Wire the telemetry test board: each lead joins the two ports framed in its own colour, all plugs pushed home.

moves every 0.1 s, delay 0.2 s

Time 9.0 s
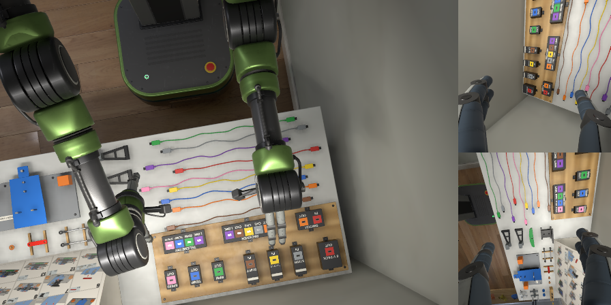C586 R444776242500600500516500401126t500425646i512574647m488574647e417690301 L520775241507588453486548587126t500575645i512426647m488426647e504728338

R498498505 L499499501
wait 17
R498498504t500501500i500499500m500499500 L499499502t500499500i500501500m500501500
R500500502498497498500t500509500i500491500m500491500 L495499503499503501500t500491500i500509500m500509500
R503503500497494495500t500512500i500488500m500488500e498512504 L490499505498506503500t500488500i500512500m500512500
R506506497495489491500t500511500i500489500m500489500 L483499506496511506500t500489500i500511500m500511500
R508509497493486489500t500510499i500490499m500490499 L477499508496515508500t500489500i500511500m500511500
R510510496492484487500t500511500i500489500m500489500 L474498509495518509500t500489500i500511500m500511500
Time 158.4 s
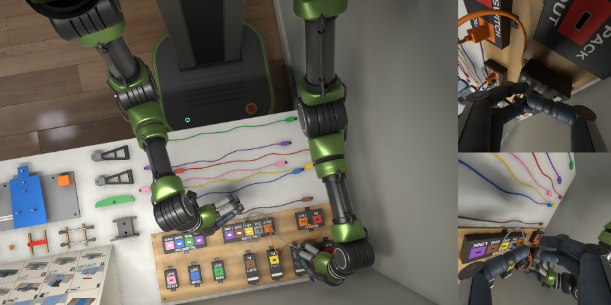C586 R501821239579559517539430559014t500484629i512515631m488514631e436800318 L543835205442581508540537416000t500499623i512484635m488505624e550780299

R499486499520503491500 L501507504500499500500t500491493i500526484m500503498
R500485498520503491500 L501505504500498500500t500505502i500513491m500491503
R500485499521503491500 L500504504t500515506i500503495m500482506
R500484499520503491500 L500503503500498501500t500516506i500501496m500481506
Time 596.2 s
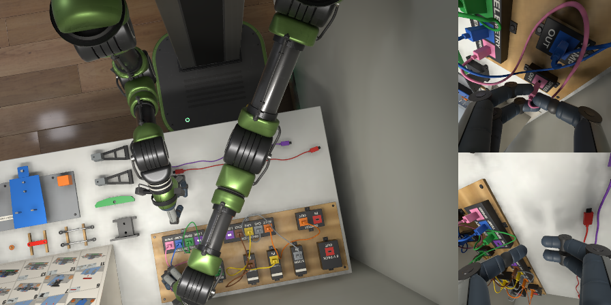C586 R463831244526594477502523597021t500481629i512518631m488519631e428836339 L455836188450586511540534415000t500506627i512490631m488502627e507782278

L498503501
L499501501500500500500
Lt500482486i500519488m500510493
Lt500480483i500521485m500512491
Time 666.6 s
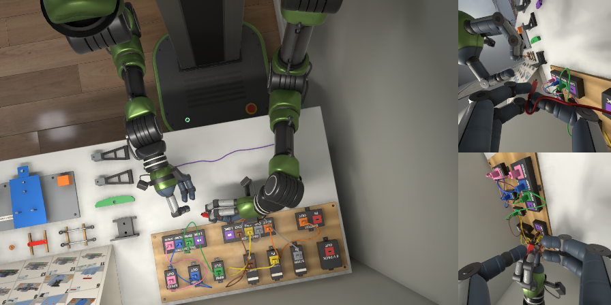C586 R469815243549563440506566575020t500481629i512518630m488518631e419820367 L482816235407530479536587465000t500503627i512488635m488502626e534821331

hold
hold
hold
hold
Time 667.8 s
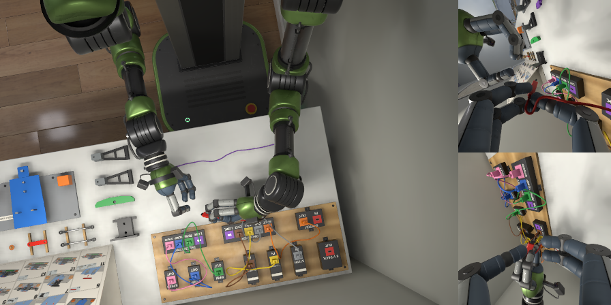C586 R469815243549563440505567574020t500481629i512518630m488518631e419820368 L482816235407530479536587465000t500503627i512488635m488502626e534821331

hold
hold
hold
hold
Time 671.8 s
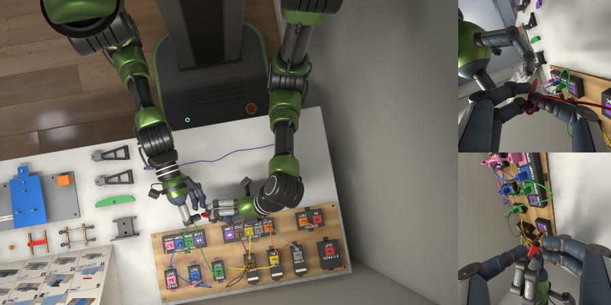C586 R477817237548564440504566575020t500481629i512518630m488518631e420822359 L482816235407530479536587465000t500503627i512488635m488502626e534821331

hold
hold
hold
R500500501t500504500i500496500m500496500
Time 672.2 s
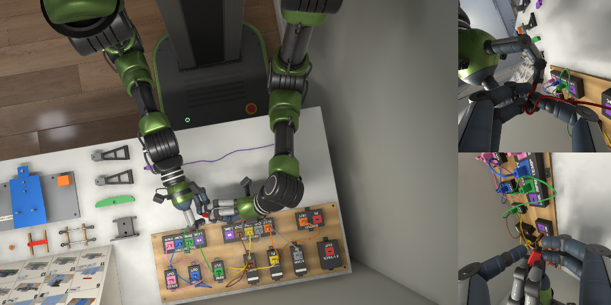C586 R479819234548565440504566575020t500481629i512518630m488518631e420823356 L482816235407530479536587465000t500503627i512488635m488502626e534821331

Rt500505500m500495500
Rt500505500i500496500m500495500
Rt500505500i500496500m500495500
Rt500504500i500496501m500500499
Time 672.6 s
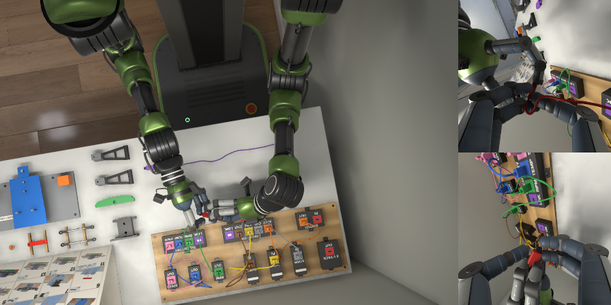C586 R479819234548565440504566575013t500484629i512515630m488515631e420823356 L482816235407530479536587465000t500503627i512488635m488502626e534821331

Rt500502499i500499500m500498499
Rt500506495i500496497m500494496
Rt500507494i500496496m500492496
Rt500504497i500497498m500494497
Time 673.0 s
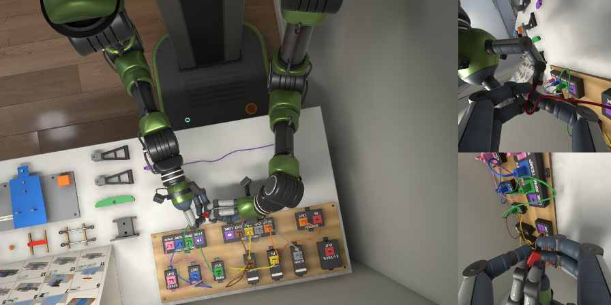C586 R479819234548565440504566575008t500488629i512512631m488514631e420823356 L482816235407530479536587465000t500503627i512488635m488502626e534821331

Rt500504498
Rt500504498i500499500m500493497
Rt500506496i500497499m500492496
Rt500507495i500496498m500491495
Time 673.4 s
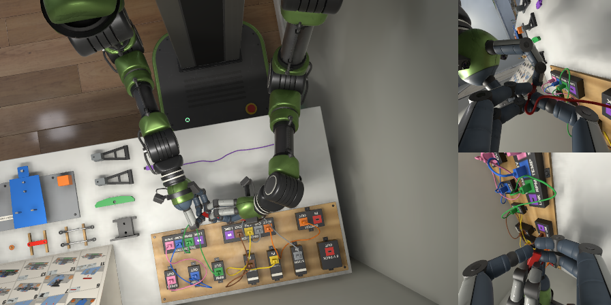C586 R479820234548565440504566575004t500490627i512509628m488513630e420823356 L482816235407530479536587465000t500503627i512488635m488502626e534821331

Ri500497498m500491496
Rt500508496i500497498m500490495 Lt500489492i500519488m500504498
Ri500498499m500490496 Lt500487490i500522486m500506497
Rt500507497 Lt500488490i500520486m500505497
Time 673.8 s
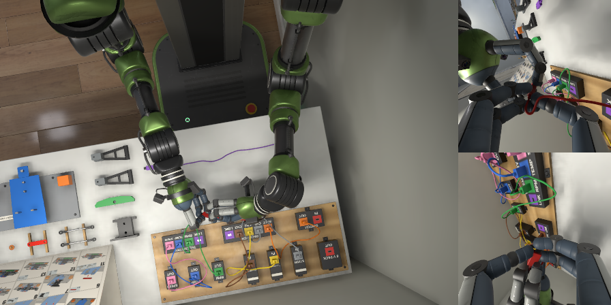C586 R479820234548565440504566575002t500490627i512507627m488512630e420823356 L482816235407530479536587465000t500503627i512488635m488502626e534821331

Lt500496496i500512491m500497501
R500499501t500506497i500498500 Lt500508501i500502495m500487504
Rt500505497i500499500 Lt500513503i500497496m500483505
Rt500505498m500490495 Li500496496m500482505
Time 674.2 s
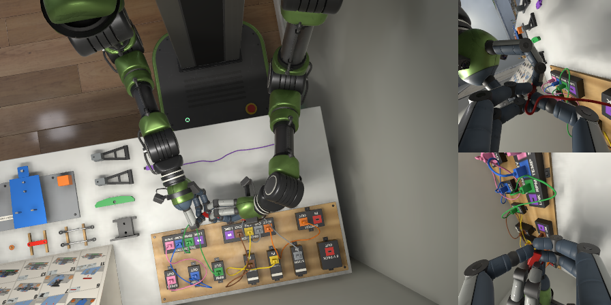C586 R479819234548565440504566575002t500491628i512506627m488513631e421823356 L482816235407530479536587465000t500504627i512488634m488501626e534821331

Rt500504499m500491496 Lt500508502i500496498m500485503
Rt500503499i500500501 Lm500491501
Rt500503499i500501501m500492496 Lt500501500i500499500m500499500
Rt500503499m500494497 Li500500501m500503500
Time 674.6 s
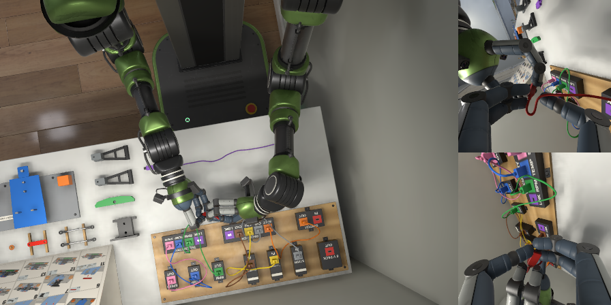C586 R479819234548565440504566575002t500490628i512506627m488512631e421823356 L482816235407530479536587465015t500516630i512485630m488483631e534821331

Rt500502499i500501500
hold
Rt500501499i500501500m500495497 Lm500501499
Rm500494497
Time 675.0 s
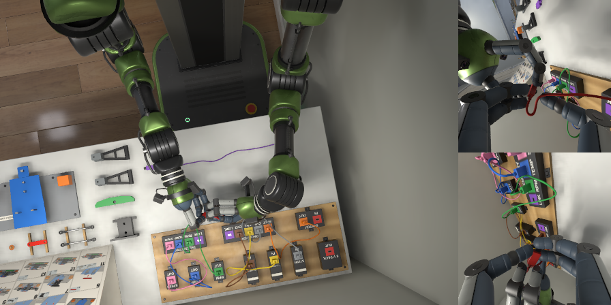C586 R479819234548565440504566575003t500490629i512507628m488512631e421823356 L482816235407530479536587465015t500516630i512484631m488484631e534821331

hold
Rt500503499
Rt500502500i500501501m500496498
hold
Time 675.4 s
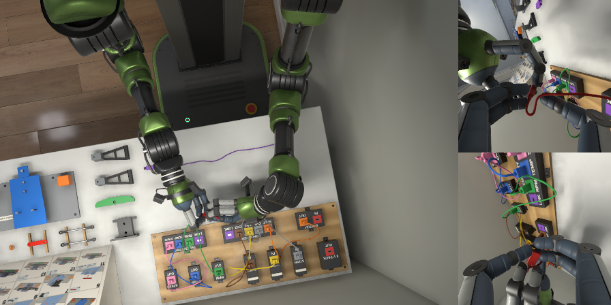C586 R479819234548565440504566575004t500489629i512508628m488512631e421823356 L482816235407530479536587465015t500516630i512485631m488485630e534821331

Rt500502499
hold
Rt500502499 L500499501501500500500
Ri500501500 L499499501504498503500
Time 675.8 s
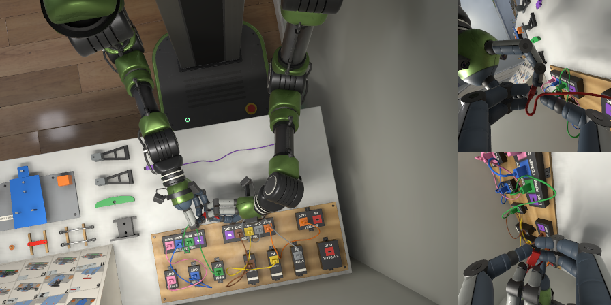C586 R479819234548565440504566575005t500488630i512509629m488512631e421823356 L482816235407530479536587465015t500516630i512485631m488485630e534821331

L498499501509497506500
L497500500513495510500
L497500500515495512500
L497500500513496510500
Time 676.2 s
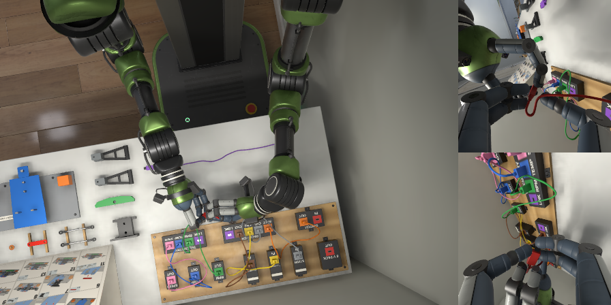C586 R479819234548565440504566575005t500488630i512509629m488512631e421823356 L482816235406528478533590471015t500516630i512485631m488485630e534821331

L498499501509497507500
L499499501505499504500
hold
hold
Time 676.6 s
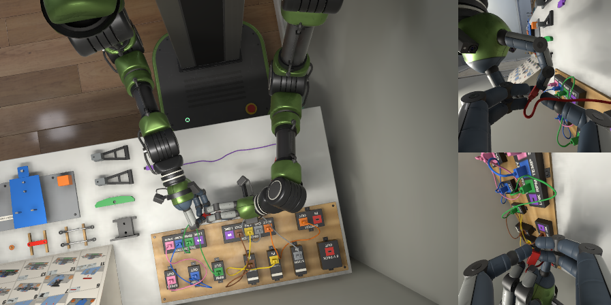C586 R479819234548565440504566575005t500488630i512510629m488512631e421823356 L481816235405520477524596486015t500516630i512485631m488485630e535820330

L500499501500500500500t500497500i500504500m500503500
Lt500495500i500505500m500505500
Lt500495500i500505500
Lt500495500i500505500m500505500
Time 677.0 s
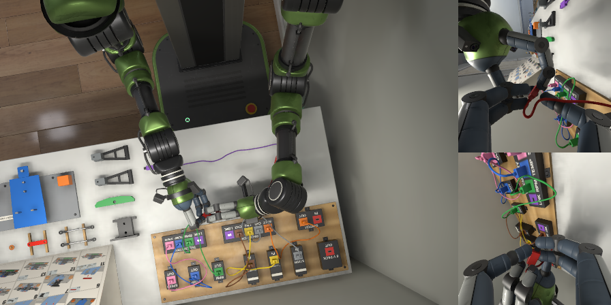C586 R479819234548565440504566575005t500488630i512510629m488512631e421823356 L481816235405519477523597487012t500515630i512486631m488486630e535820330

Lt500495500i500505500m500505500
Lt500495500i500505500m500505500
Lt500499499i500501499m500500501
Lt500490493i500509495m500507496
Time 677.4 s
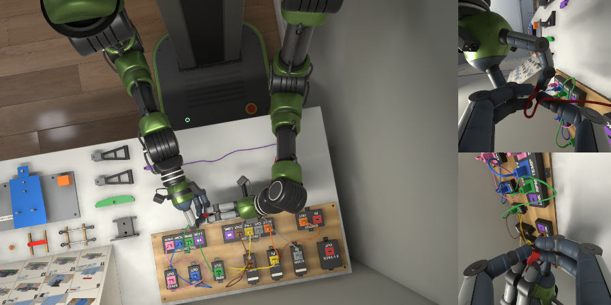C586 R479819234548565440504566575005t500488630i512510629m488512631e421823356 L481816235405520477523596487002t500510630i512491631m488491631e535820330

Lt500480484i500517489m500515490
Lt500474476i500523484m500521485
Rt500503498i500499500 Lt500476478m500517488
Rt500504498m500495498 Lt500478479m500512492
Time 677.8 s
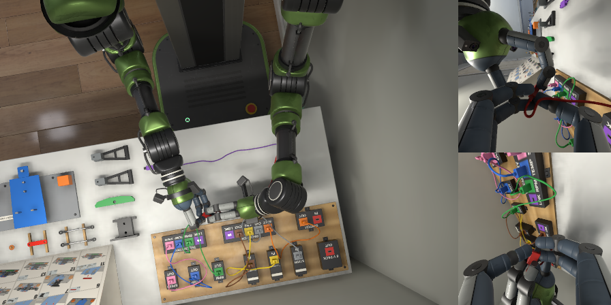C586 R479819234548565440504566575005t500488630i512510629m488512631e420823356 L481816235405520477523596487000t500507628i512490632m488498627e535820330

Rt500505497i500498499m500495498 Lt500480483m500509494
Rt500506497i500498499m500494498 L499499501t500480482i500526480m500510493
Rt500506496m500494497
Rt500506496i500498499m500493497
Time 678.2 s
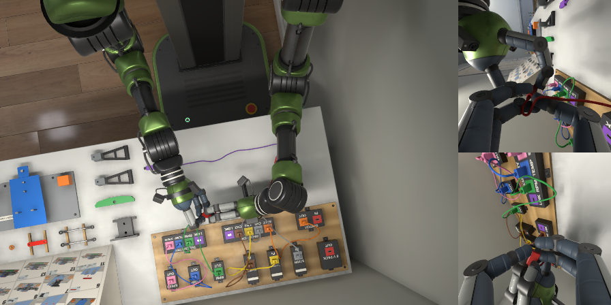C586 R479819234548565440504566575004t500489629i512509629m488512630e420823356 L481816235405520477523596487000t500504626i512489633m488502625e535820330

hold
hold
Rt500505497
hold
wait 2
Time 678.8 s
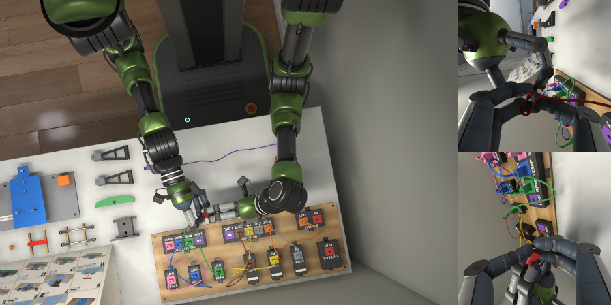C586 R479819234548565440504566575003t500489629i512507628m488512630e421823356 L481816235405520478523596487000t500504625i512489633m488503624e535820330

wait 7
Lt500480484m500509494
hold
hold
hold
hold
hold
hold
Li500527479
hold
hold
hold
hold
Rt500503499m500497499
Rt500499500i500499500m500499500
Rt500498500i500502500m500501500
Rt500497500i500503500m500503500
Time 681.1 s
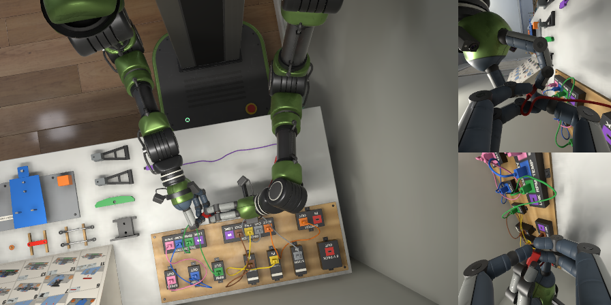C586 R479819234548565440504566575003t500489629i512507628m488512630e421823356 L481816235405520478523596487000t500504625i512488634m488503624e535820330

Rt500497500i500505500m500504500
Rt500494500i500509501m500507500 Lt500483488i500526480m500506496
Rt500493500i500509502m500504500 Lt500486491i500523483m500504498
Rt500495500i500506502 Lt500489494i500521485m500501499
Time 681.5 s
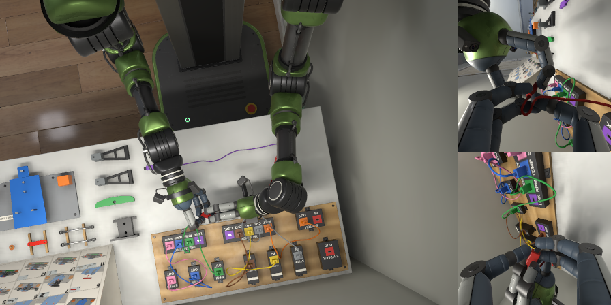C586 R479819234548565440504566575009t500486629i512510628m488514630e421823356 L481816235405520478523596487000t500504625i512488634m488503624e535820330

Rt500498500i500503501 Lt500492496i500518487m500499500
Lt500492496i500517488
R498499502500501499500 Lt500490494i500516490m500502500
R495498505501502498500
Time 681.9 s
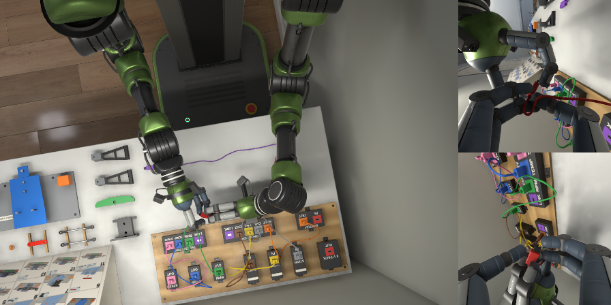C586 R479819234548565440504566575021t500480629i512518630m488518631e421823356 L481816235405520477523596487000t500504627i512489634m488501626e535820330

R488496510503506496500 L502499501499500499500
R481493517506509493500 L504499502498502498500
R480491519510512490500t500502499i500499499m500499499 L509498503495505495500
R487489516513511489500t500509495i500493497m500493497 L515497504492508492500
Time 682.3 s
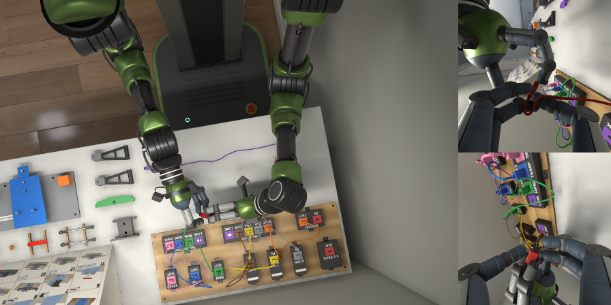C586 R477819235547565440507565576021t500480629i512518630m488518631e420823357 L481816235405520477523596487000t500504627i512489634m488501627e535820330

R498490511517509489500t500502499i500498500m500498500 L520496505489511489500
R508491505519507490500t500509495i500493497m500493497 L524497505487512488500
R514492503521506490500t500499503i500501502m500501502 L524497506486514487500
R516492501521505490500t500504499i500497499m500497499 L525497506486514487500
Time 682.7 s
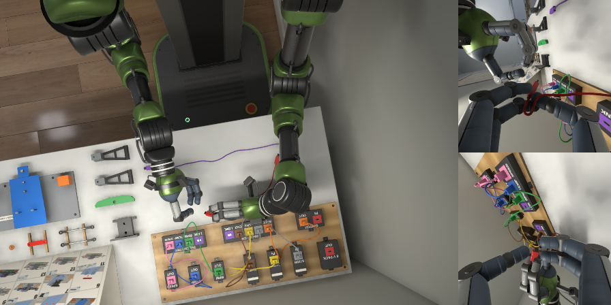C586 R472816241548567443524552582012t500485627i512514629m488514629e419822360 L485815236405526483529593477000t500504627i512489634m488501627e536820328

R516491501521505489500t500496504i500502502m500502502 L524495506486514487500
R516491502521505489500 L524496506486513487500
R516492502521505489500 L524496507486513486500
R516492501522505490500 L524496507486513486500
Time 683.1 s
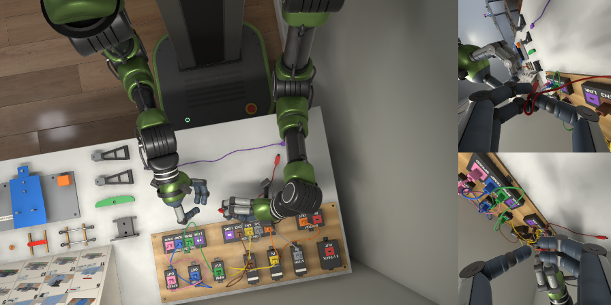C586 R477814241553573457535527590009t500487627i512513629m488513629e424824347 L494815238408538493537583458000t500504627i512489634m488501627e537819326

R516492501522504490500 L524496507487514486500
R516492501522504490500 L524496506487514487500
R516493501521504490500 L523496506487513487500
R515493501519505490500 L521496506487513488500
